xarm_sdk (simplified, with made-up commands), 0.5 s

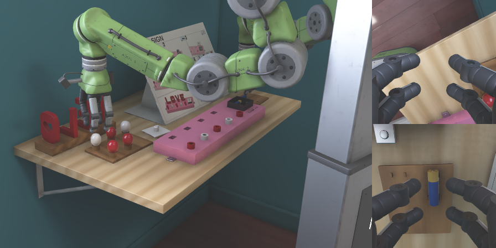R 609 -373 50, 0 0 -100, 96 30 0, 25, tips 18 -21 147, 18 21 147, -18 21 147, -18 -21 147. L 404 405 176, 0 0 -100, 97 -23 0, 30, tips 18 23 147, 18 -23 147, -18 -23 147, -18 23 147. Base. Camera -691 1073 732, 68 -61 -40, -65 -76 4
right.set_servo_cartesian([609.0, -372.7, 49.9, 180.0, 0.1, 107.2])
right.set_gripper_position(172)
right.move_thumb(18.4, -20.8, 146.7)
right.move_index(18.4, 20.7, 146.8)
right.move_middle(-18.4, 21.1, 146.8)
right.move_ring(-18.4, -20.8, 146.8)
left.set_servo_cartesian([404.4, 404.8, 176.3, 179.9, 0.1, 76.6])
left.set_gripper_position(199)
left.move_thumb(18.4, 22.7, 146.8)
left.move_index(18.4, -22.9, 146.8)
left.move_middle(-18.4, -22.9, 146.8)
left.move_ring(-18.4, 22.9, 146.8)
base.move(0.0, 0.0, 0.0)

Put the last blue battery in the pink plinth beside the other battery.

right.set_servo_cartesian([609.4, -372.5, 25.5, 179.8, 0.2, 107.3])
right.set_gripper_position(56)
right.move_thumb(18.4, -10.6, 143.4)
right.move_index(18.4, 6.2, 141.5)
right.move_middle(-18.4, 6.1, 141.6)
right.move_ring(-18.4, -5.8, 141.6)
left.set_servo_cartesian([404.5, 404.4, 176.3, 179.9, 0.1, 76.6])
left.set_gripper_position(202)
left.move_thumb(18.4, 22.8, 146.9)
left.move_index(18.4, -23.2, 146.9)
left.move_middle(-18.4, -23.2, 146.9)
left.move_ring(-18.4, 23.2, 146.9)
base.move(0.0, 0.1, 0.0)
